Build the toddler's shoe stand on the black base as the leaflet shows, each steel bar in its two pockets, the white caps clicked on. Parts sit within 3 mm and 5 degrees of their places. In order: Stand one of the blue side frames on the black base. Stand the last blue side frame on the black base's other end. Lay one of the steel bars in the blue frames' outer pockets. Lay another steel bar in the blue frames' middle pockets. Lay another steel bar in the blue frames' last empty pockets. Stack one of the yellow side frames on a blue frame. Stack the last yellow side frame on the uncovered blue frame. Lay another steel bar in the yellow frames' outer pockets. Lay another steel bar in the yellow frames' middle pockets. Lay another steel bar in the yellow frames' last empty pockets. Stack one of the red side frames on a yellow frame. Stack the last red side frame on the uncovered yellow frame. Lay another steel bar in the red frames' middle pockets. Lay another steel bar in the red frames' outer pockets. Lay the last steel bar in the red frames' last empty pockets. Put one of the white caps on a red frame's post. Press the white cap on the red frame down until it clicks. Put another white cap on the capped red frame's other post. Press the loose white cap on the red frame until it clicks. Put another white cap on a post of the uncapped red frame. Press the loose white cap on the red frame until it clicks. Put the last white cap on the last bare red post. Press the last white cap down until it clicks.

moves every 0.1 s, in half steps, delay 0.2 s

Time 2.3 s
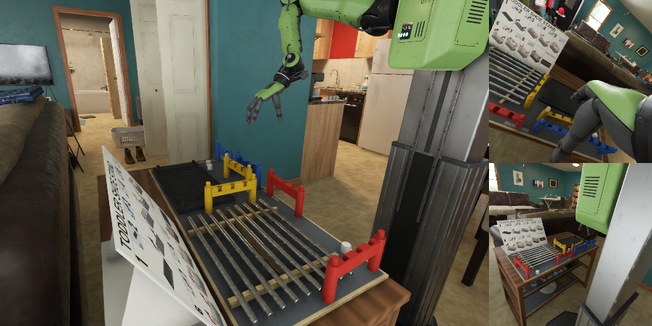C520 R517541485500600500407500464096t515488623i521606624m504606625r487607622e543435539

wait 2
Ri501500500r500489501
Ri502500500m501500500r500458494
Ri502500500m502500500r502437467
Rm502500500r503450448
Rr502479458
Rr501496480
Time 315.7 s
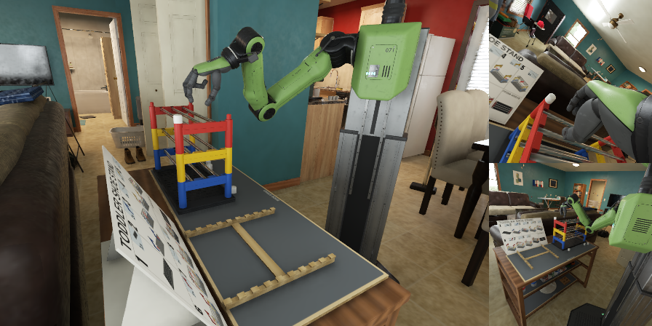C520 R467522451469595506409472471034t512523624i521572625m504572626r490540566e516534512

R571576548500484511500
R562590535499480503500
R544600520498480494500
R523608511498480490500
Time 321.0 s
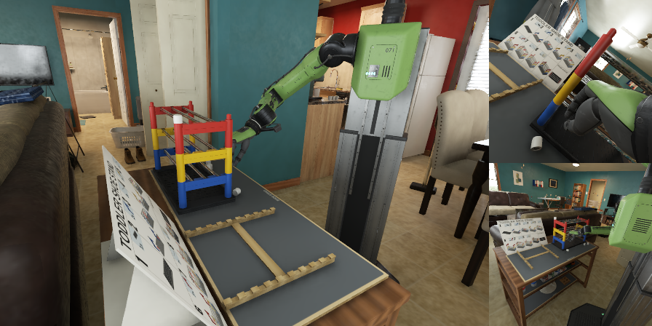C520 R488576465475595481426469440003t513536624i520555625m504554624r490540566e531528562

hold
hold
hold
Rt502496500i503507500m502508501
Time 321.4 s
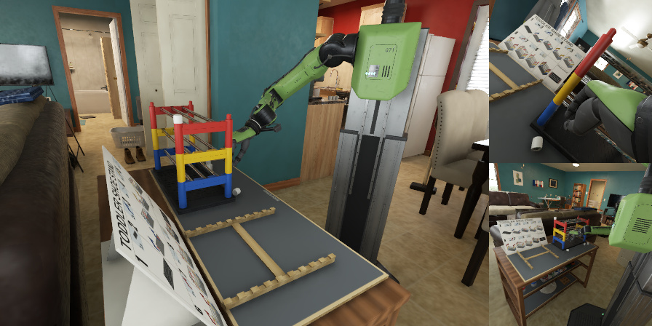C520 R488576465475595481426469440003t513536624i520555625m504554624r490540566e531528562

Rt502488500i503513500m502516501
Rt502487500i503515500m502517501
R501500502500502500500
R498500507501506497500
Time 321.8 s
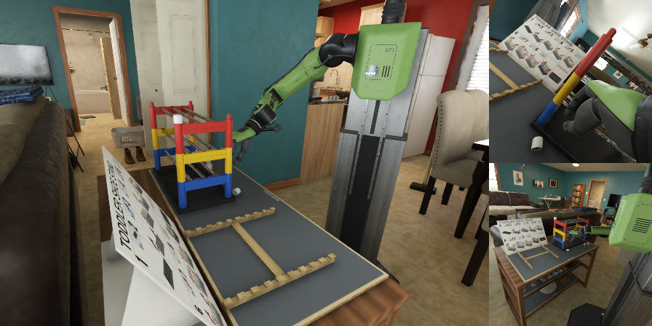C520 R488576465475595481426469440021t515529625i523564625m506565625r490540566e531528562

R497502516500514494500i500502500m500501500
R496506525501522491500
R495508534500528489500
R496510540500532489500
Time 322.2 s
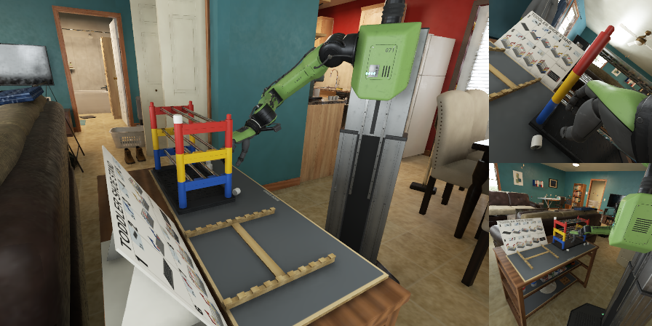C520 R487577467477596483422471445034t515522624i524572625m506572625r490540566e531527562

R497510544500536489500
R498510546500538489500
R498510548501538491500
R499512549499538492500
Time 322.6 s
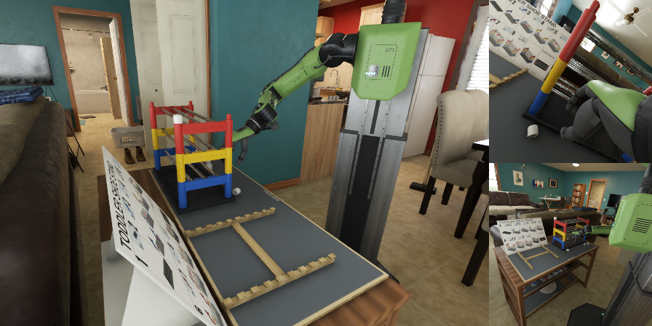C520 R487579476481598488409478465035t515522624i524572625m506572625r490540566e530525564

R501514549499538492500
R502514551498538494500
R504514550498538494500
R504514550499538496500
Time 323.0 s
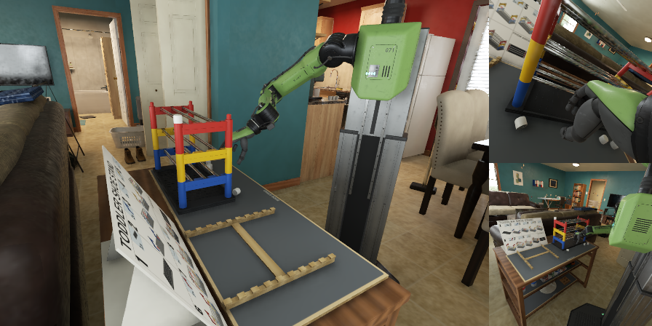C520 R487581486484598492402484491035t515522624i524572625m506572625r490540566e530524565

R505514549499538496500
R506516551499538498500
R508516550499538498500
R508516550500538500500
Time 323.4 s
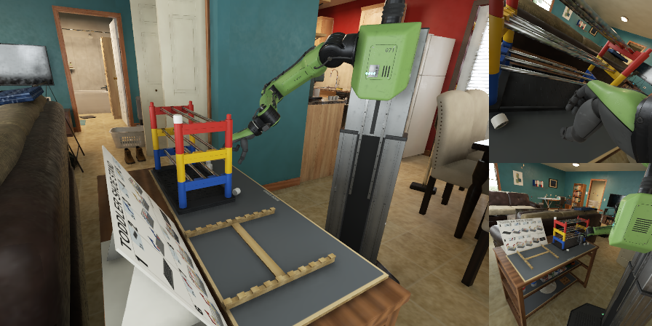C520 R488584496485599494403486518035t515522624i524572625m506572625r490540566e532524567

R510516550498538501500
R510518550498538501500
R512518549499538503500
R512518549499538503500
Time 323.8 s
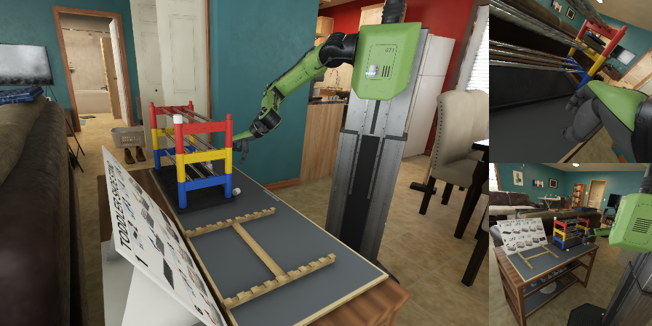C520 R490588507484599497411487543035t515522624i524572625m506572625r490540566e535525568

R514518548500538504500
R515518546500536504500
R513516540500532504500
R511514530501526504500
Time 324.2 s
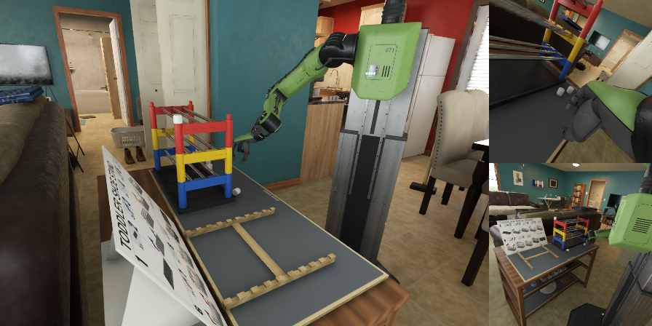C520 R492592517481598501426485566035t515522624i524572625m506572625r490540566e539528569

R508510521501518502500
R504504511
hold
R500500500500500500500
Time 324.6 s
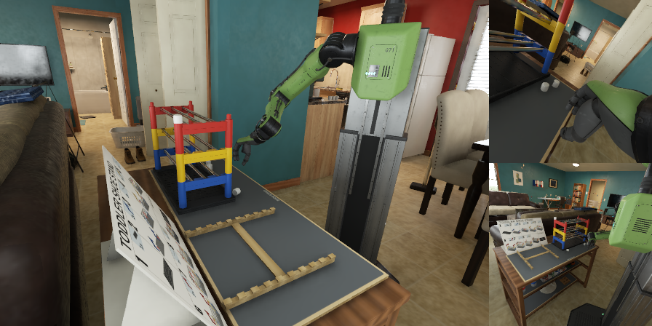C520 R494594522479598504438484577035t515522624i524572625m506572625r490540566e541530569

hold
hold
Rt500496501i500505502m500496498
Rt499486501i497516502m499483487
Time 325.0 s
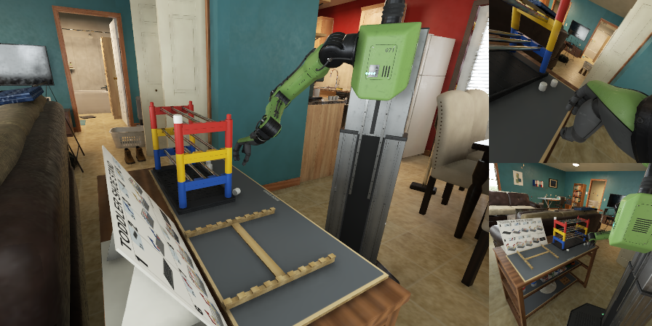C520 R494594523479598504438484577035t515522624i524572625m506572625r490540566e541530569

Rt500475500i496526500m499474469
Rt500474499i495526497m500477460
Rt500479497i494517496m501490469
Rm501498481
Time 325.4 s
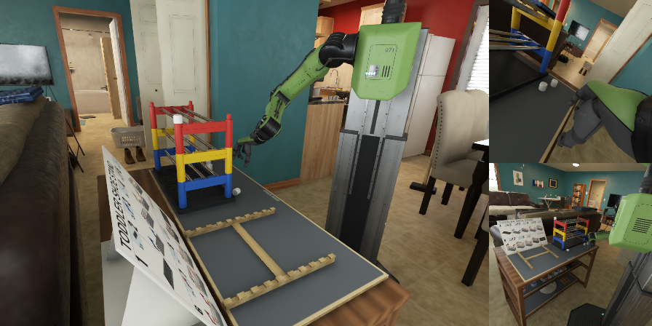C520 R494594523479598504438484577058t515498625i520598626m505546594r490540566e541530569

hold
Rm500500495
Rm500500498
Rt501509502i500491502
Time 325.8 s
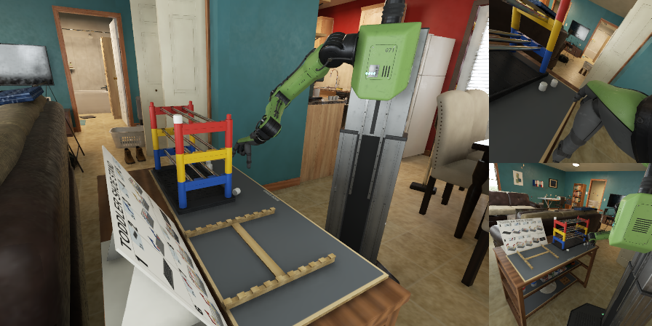C520 R494594523479598504438484577071t515488623i515605623m506544575r490540566e541530569

Rt501517502i500481502
Rt500516501
Rt500511500i500488500
Rt500510500i500489500
Rt500513500i500488500
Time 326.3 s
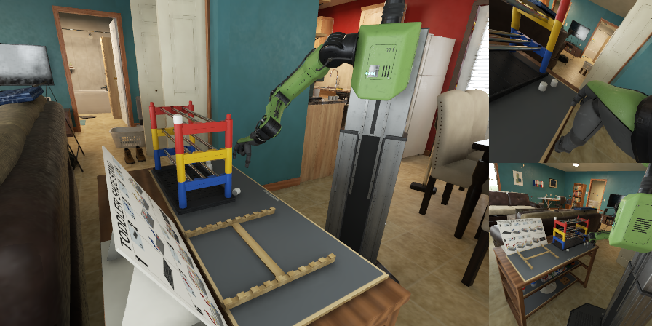C520 R494594523479598504438484577048t515502625i515589626m506544574r490540566e541530569

Rt500512500i500489500
Rt500510500i500495500
Rt500500499i500496500
Rt501510498i501486497m500500498r500500498
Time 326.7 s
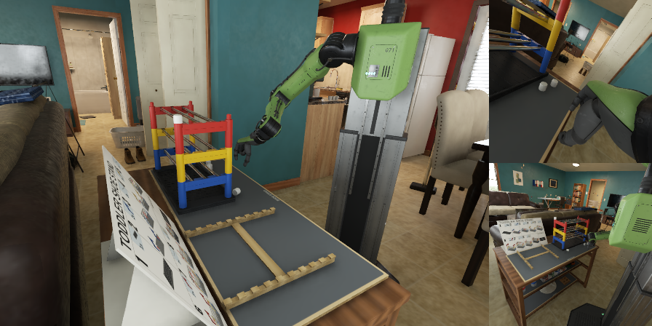C520 R494594523479598504438484577026t515518625i515574626m506544574r490540566e541530569

Rt500501500i500498500m501500500r500499500
Rt501510498i501492498m500500499r500500499
Rt499498501i499506501m500500501r500500501
Ri499505501
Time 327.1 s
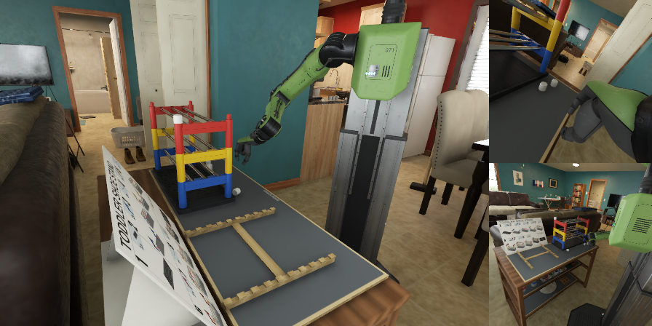C520 R494594523479598504438484577017t516523624i516567625m507543573r490540565e541530569

hold
hold
B501500504
B505500516
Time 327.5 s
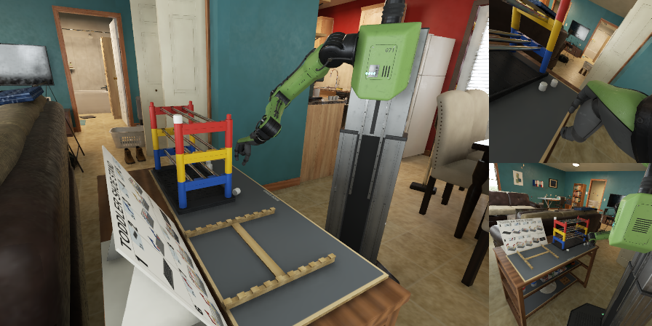C520 R494594523479598504438484577020t515522624i515571626m506544574r490540566e541530569

B510500534
R499500496 B514501552
R497500492 B517501564
B519501569
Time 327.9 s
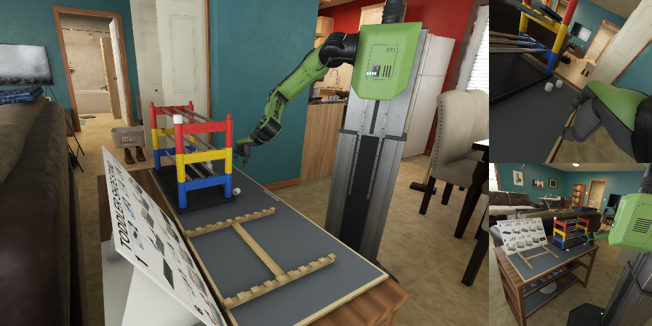C520 R492594513479598502434484573020t515522625i515572626m506544574r490540566e534530559

B520501569
B518501565
B515501554
B511501539
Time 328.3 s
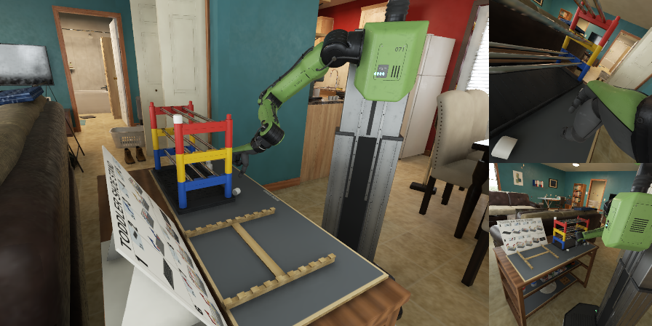C520 R490594479479598499421484559020t515522625i515572626m506544574r490540566e522530533

R501498504 B506500521
hold
R500500506
hold
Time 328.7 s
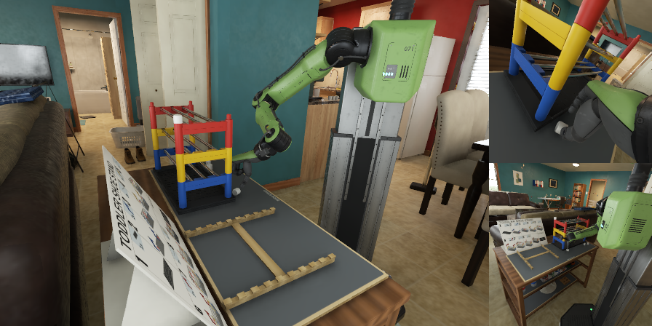C520 R491594462479598497415483551020t515522625i515572626m506544574r490540566e519530522

hold
hold
R502504493499498498500
R503508490497498497500
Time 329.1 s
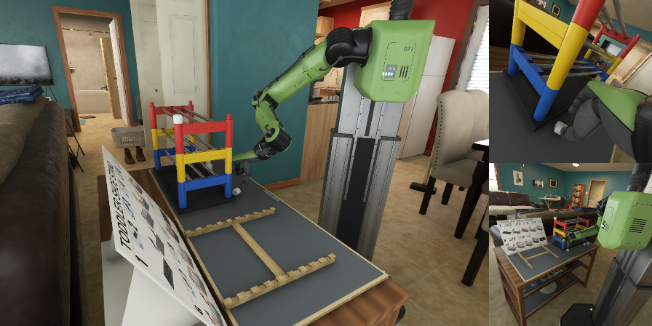C520 R491594464479598497415484551020t515522625i515572626m506544574r490540566e519530523

R502518493496498495500
R501526497496500495500
R500528500496500495500
R500526500496500495500
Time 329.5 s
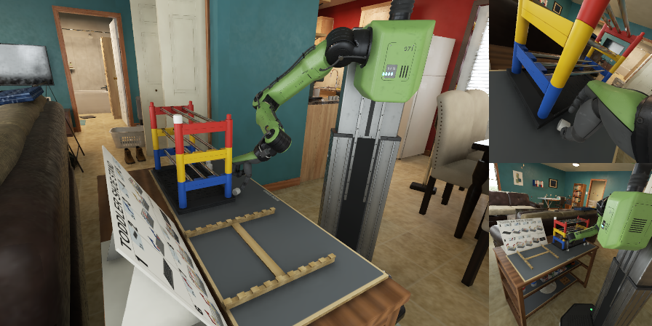C520 R491597462481598495415486550020t515522625i515572626m506544574r490540566e521531522

R500518500
R500512500499500498500
hold
hold
